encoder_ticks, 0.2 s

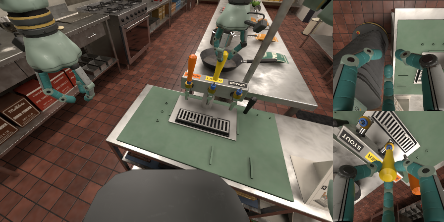R joints 116 27 -96 68 -120 132 89, 570 -200 1157, 0 -2 -100, 9 100 -2, 25, tips 0 -21 145, 17 10 145, -18 10 145. L joints 120 49 -87 118 -107 130 35, 375 230 1146, 0 0 -100, 98 17 0, 28, tips 0 22 147, 19 -11 146, -19 -11 146. Torso joints 349. Base. Head 0 48. Camera 105 0 1382, 67 0 -75, 0 -100 0
3366,2353,960,2824,677,3551,3061,25,0,-21,145,17,10,145,-18,10,145,3414,2611,1063,3385,828,3532,2447,28,0,22,147,19,-11,146,-19,-11,146,349,0,0,2048,2049,2593

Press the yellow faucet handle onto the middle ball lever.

3358,2354,960,2836,673,3546,3073,11,0,0,135,-7,-4,128,7,-5,128,3414,2611,1063,3385,828,3532,2447,27,0,22,147,18,-10,146,-19,-11,146,349,0,0,2048,2049,2593
